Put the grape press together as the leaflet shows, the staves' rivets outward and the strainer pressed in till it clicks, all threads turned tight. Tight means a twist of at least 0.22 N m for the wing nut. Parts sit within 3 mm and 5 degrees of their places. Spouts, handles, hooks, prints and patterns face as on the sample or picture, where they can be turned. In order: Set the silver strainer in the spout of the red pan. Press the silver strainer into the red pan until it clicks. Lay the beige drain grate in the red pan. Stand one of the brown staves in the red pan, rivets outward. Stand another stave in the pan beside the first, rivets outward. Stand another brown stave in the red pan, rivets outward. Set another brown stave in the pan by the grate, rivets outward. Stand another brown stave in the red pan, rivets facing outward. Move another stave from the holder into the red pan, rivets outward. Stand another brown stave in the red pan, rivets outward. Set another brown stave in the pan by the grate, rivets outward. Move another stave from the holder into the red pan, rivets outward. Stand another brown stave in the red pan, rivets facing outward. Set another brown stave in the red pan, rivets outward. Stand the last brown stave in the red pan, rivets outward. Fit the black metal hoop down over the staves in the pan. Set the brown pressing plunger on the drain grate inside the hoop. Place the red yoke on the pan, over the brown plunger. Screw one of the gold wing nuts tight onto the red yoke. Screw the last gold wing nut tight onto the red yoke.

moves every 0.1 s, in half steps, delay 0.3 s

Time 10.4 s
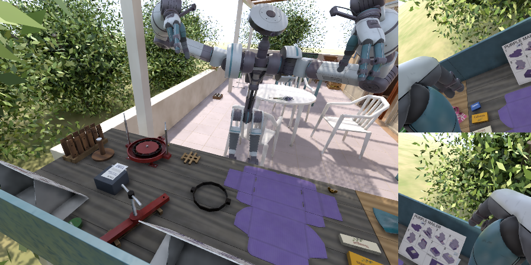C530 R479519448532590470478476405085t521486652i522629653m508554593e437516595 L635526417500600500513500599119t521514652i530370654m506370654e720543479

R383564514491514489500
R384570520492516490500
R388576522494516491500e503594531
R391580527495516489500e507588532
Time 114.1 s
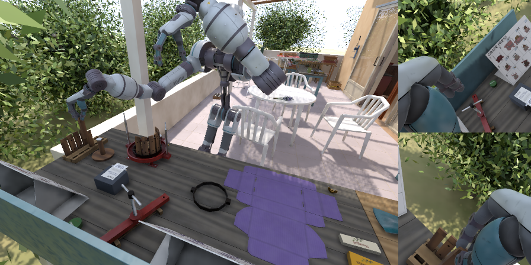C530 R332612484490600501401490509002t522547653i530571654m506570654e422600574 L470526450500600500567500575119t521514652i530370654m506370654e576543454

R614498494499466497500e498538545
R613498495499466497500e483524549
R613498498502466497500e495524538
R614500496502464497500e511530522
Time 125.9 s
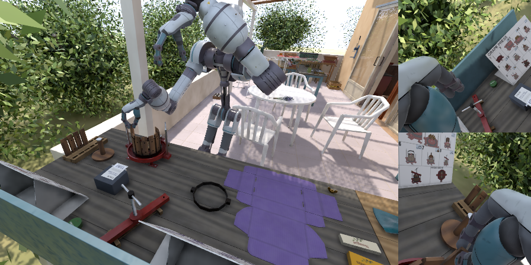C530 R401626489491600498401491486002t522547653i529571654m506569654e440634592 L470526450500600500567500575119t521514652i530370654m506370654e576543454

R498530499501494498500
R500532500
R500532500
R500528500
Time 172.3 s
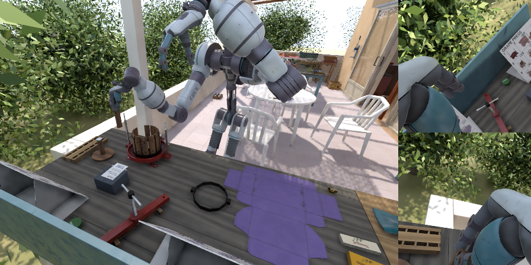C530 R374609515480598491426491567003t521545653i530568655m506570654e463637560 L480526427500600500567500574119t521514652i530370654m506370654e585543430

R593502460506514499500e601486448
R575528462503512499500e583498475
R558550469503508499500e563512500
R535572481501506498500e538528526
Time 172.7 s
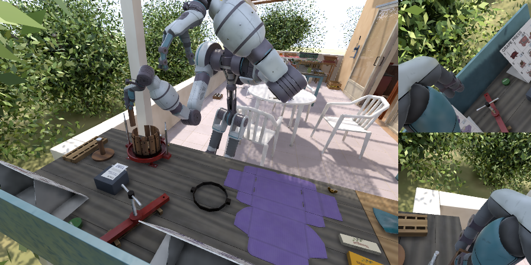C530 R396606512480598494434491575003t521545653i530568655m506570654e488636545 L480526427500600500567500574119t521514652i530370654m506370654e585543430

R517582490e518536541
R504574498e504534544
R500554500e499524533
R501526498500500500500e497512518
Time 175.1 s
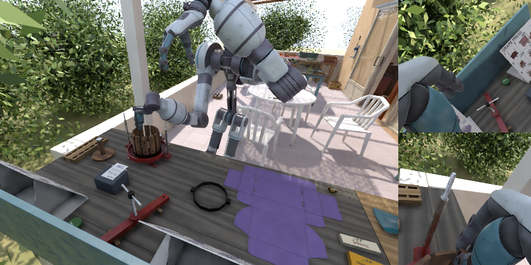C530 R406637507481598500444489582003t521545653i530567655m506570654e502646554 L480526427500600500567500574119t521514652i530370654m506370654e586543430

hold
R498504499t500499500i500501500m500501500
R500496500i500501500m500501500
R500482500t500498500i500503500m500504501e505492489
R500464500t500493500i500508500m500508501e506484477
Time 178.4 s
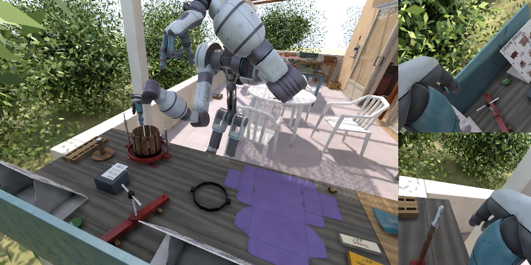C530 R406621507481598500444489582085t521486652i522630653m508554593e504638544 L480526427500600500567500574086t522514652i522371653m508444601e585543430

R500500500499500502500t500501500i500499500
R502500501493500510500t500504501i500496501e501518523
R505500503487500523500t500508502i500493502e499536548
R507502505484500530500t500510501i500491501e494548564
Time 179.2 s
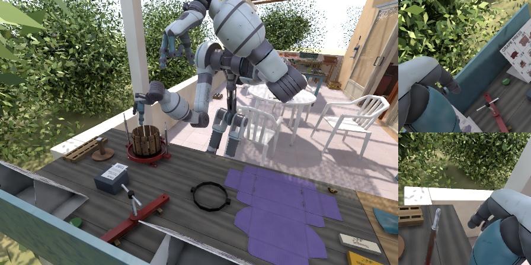C530 R406621507467594493446488583074t522494654i522622655m508554593e503644552 L480526427500600500567500574086t522514652i522371653m508445593e585543430

R502504501t500510500i500489500
Rt500509500i500489500
Rt500509500i500489500
Rt500508500i500489500
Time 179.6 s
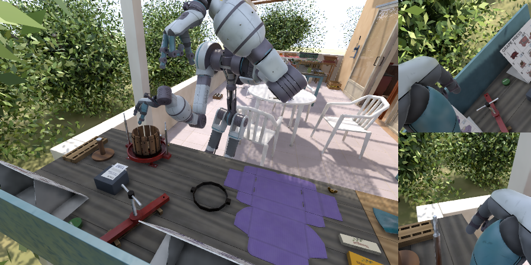C530 R406621507450585484448486584054t522507654i522608655m508554593e500652565 L480526427500600500567500574086t522514652i522371653m508445593e586543430

Rt500509500i501490500
Rt500509500i500495500
Rt500500499 B500505500
Rt500504499i500493499m500500498 B499512499
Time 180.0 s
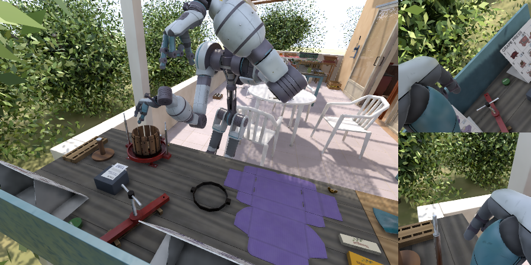C530 R406621507450585483448486585036t522517654i522595655m508554593e500652565 L480526427500600500567500574086t522514652i522371653m508445593e586543430

Rt500501500i500498500m500501500 B499520499
Rt500504500 B499527499
Ri500499500m500500501 B500532499
Ri500502500 B500534499
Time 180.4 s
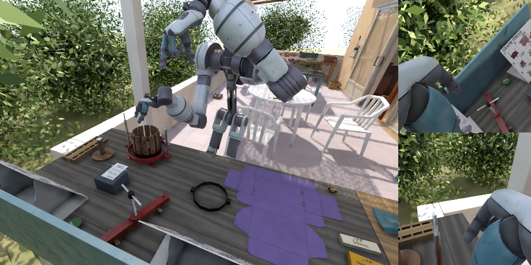C530 R407621506450585483448486585028t522523653i522589655m508554593e502652564 L480526427500600499567500574086t522514652i522371653m508445593e587543429

Rt500502500i500501500 B500533499
B499530499
B499526499
B499521499
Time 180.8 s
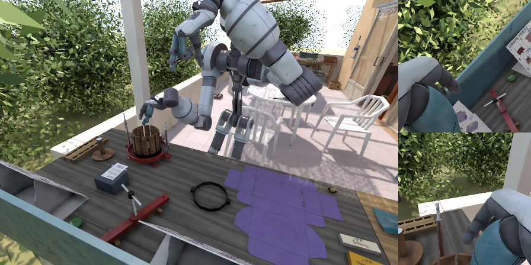C530 R416621499450585483449486585024t522526653i522587655m508554593e511652556 L489526419500600500567500574086t522514652i522371653m508445593e596543420

B500514500
hold
hold
hold
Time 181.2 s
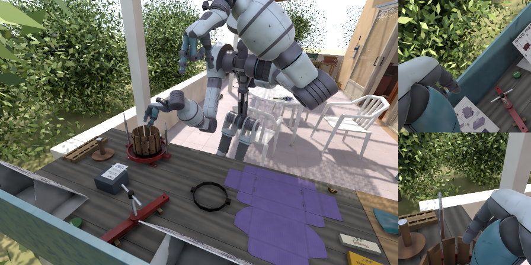C530 R426621491449585484449486585023t522528653i522588655m508554593e520652549 L499526411500600500567500574086t522514652i522371653m508445593e604543413

hold
hold
hold
hold
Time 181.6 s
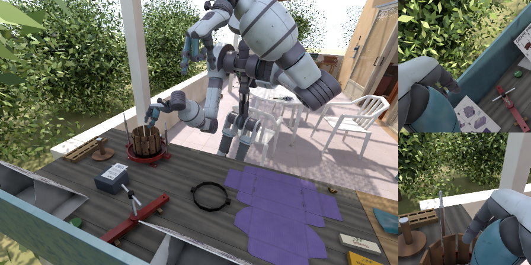C530 R426621490450585484449486585023t522528653i522588655m508554593e521652548 L499526410500600500567500574086t522514652i522371653m508445593e605543412

hold
hold
hold
hold
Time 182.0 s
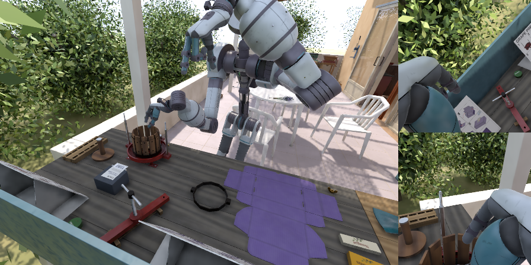C530 R427621490450585484449486585023t522528653i522588655m508554593e521652548 L500526410500600500567500574086t522514652i522371653m508445593e605543412

hold
hold
R512492486500498500500e482498502 L508518498500502500500t500497501i500510502e527498499
R525482474501494498500e466496503 L518538498500506500500t500494501i500514502e553500498
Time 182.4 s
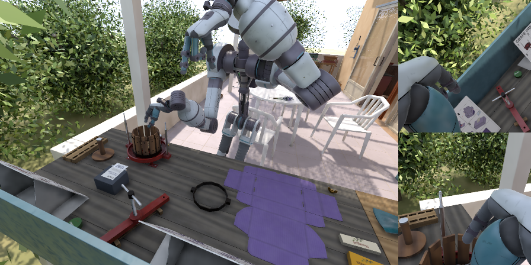C530 R426621490450585484449486585023t522528653i522588655m508554593e521652548 L499526410500600500567500574086t522514652i522371653m508445593e605543412

R540474460502484497500e468494500 L532558493498516499500t500491501i500515501e572520498
R551474450502474494500e487494494 L539568493498526499500t500489500i500512500e573540500
R550478449502468494500e493498495 L537568492498534499500t499489500i499511500e571546503
R543484455503464492500e489500502 L532560493498536499500t499489500i499511500
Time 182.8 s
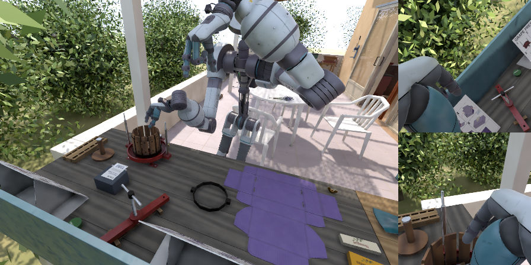C530 R428620488450585483448486584023t522528653i522588655m508554593e517652548 L500529410500600500568500573082t522513652i522376654m508445593e610543412

R537492460503462492500e482502509 L525552495497538498500t500489500i500511500
R536494462503462492500e479502512 L523548499497538498500t500489500i500511500
R536498462503462492500e476502513 L523548499497538498500t500489500i500511500e543536508
R537500460505462493500e474500513 L525548495498538499500t500489500i501511500e539540510
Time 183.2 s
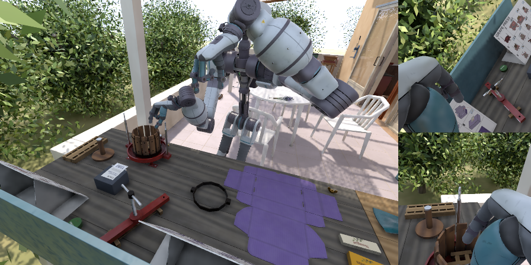C530 R439615477458587475430486570023t522528653i522588655m508554593e515651548 L508543408501600497583500556058t521498653i521394654m508445593e625551412

R538504458505462493500e468500514 L525550495498538499500t500489500i500505500e538538512
R536504459505462493500e463496515 L526548494497538498500t500490500i500504500
R536508459505462493500e458496515 L525548495496538499500t500501500i500501500
R535510461506462495500e458496515 L524546497497538501500t501493499i502512498m500500498
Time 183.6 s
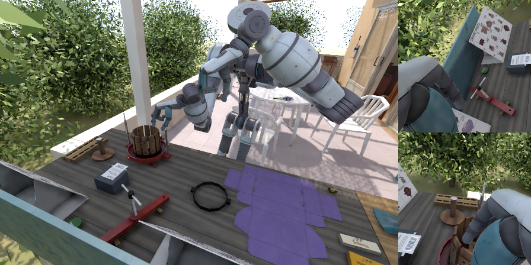C530 R447615469470590468413488549023t522528653i522588655m508554593e510651550 L513554408502600494595500530038t521485653i522408655m508445593e634558414

R536514462506462495500e469496513 L524548497497538501500t501500500i500501500m500501500
R536512459505462496500e470494511 L525548495497538501500t500496500m500500501
R537516457505462496500e477496508 L527550497497538501500t500497500i500499500m500500501
R536520459508462496500 L527550497496538499500t501483497i502515497m500500497
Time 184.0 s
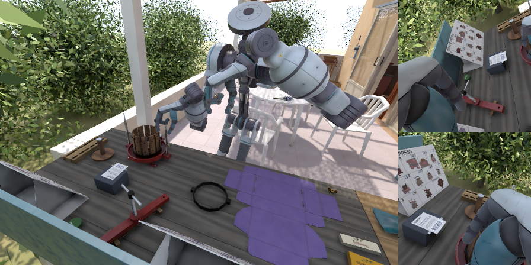C530 R455616461481592466404490526023t522528653i522588655m508554593e501650553 L518562407500600490600500506030t521478653i522411655m509445593e643564417

R536520459508462496500 L525546495496538499500t500499500i500499500m500500499
R535518461507462497500 L525548495497540501500t499501501
R535520461506462499500 L525550495497538501500m500500502
R536522459506462499500 L524550497497538501500i499496501
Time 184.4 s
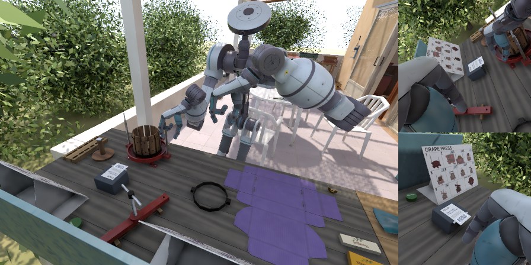C530 R463620453492594468400491499023t522528653i522588655m508554593e496649554 L523573406497599488598501478023t522474653i523414654m509446593e650567419

R536522459506462499500e484494501 L522548496496538502500t500501500
R534520458506462499500e464486502 L522550496496538502500
R534520458507462500500e447478502 L522550496497538501500
R536522459507462500500e440472502 L519552496499538502500
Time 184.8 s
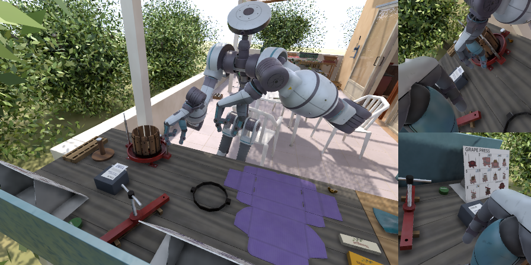C530 R472624443502597474405494469023t522528653i522588655m508554593e496649554 L529584405492599486586500449023t521472653i523412654m509446593e654571422

R536522459504462501500e437470500 L518552495499538502500
R536522459504462501500e439466497 L518550495498538503500
R535528461506462502500e442464496 L518552498498538503500
R533528462506462502500e443460495 L517548497498538503500
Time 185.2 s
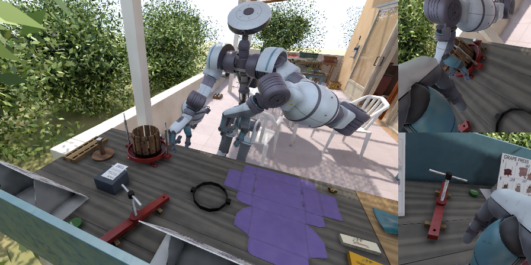C530 R479628436507598480416495447023t522528653i522588655m508554593e486644553 L533593405487598487571500430023t521472653i522412655m509446593e655575423

R531536466506462502500e449462496 L517554497499538502500
R527542468505462503500e465474498 L515554496499538502500e489508498
R524554468503462502500e484488499 L512552496498538503500e488504496
R524572473503466502500e498502503 L512552496498538503500
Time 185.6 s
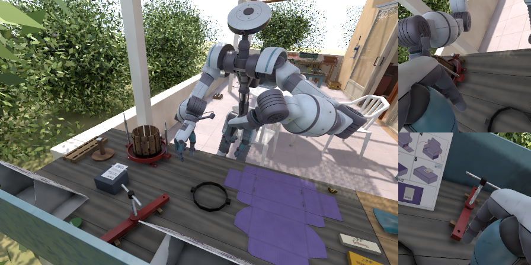C530 R486634428509599488433497426023t522528653i522588655m508554593e474636552 L536604404480597490549501413023t521472653i522412655m509446593e654579424

R516584480502476501500e505512513 L512552496498538503500
R510588490500486500500 L512552496499538502500
R502574497500494500500 L509552497501538503500
R500554500 L507554497501538503500
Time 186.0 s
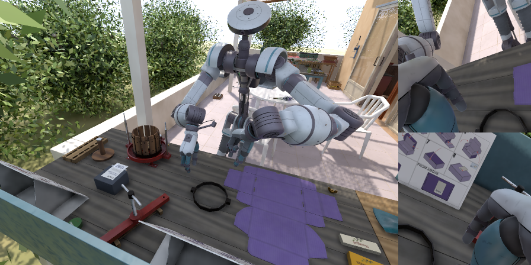C530 R493646422508600496458500409023t522528653i522588655m508554593e469633551 L539616404475597496519500402023t521472653i522412655m509446593e652581424

R498526499 L507558497499538504500
R500510500 L507568497501538503500
L507586497499534502500
L505600496499526502500e477528506
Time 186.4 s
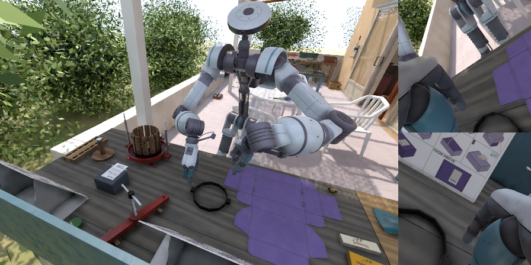C530 R494661420508600498464501407023t522528653i522588655m508554593e472636554 L541627403472596503491501400023t521472653i522412655m509446593e647586424

L503604499500516500500e484528509
L502596501
L502576501
L501552498
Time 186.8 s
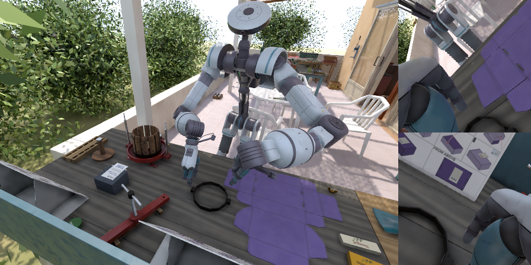C530 R494662420508600497464500407023t522528653i522588655m508554593e472637555 L543642403471595510469500405023t521472653i522412655m509446593e642592424

L500526500
hold
hold
hold
